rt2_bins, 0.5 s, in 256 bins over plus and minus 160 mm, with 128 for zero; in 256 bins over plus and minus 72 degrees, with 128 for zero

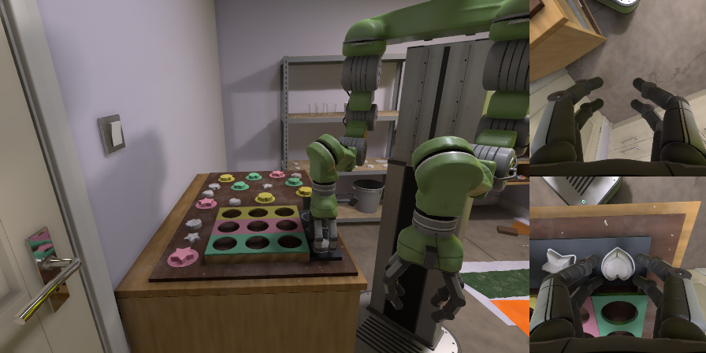R 433 -75 40, 0 0 -100, 65 76 0, 48, tips 19 -33 146, 18 32 146, -18 31 146, -18 -32 146. L 512 198 79, 0 0 -100, -33 94 0, 41, tips 19 29 146, 18 -29 147, -18 -30 147, -18 29 147. Base. Camera 963 310 456, -62 -72 -33, -75 66 -3

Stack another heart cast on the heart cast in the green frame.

0 128 125 141 128 128 127 141 128 127 129 128 128 128 128 128 129 128 128 128 128 128 128 128 128 128 172 128 128 128 128 128 128 128 128 128 128 128 128 128 128 128
